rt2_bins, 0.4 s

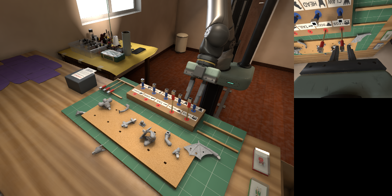R 662 27 148, 50 -3 -86, 7 100 1, 25. Base. Camera 1122 138 491, -66 -44 -61, -56 83 0

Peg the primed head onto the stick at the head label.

0 122 128 138 128 128 128 196 128 128 128
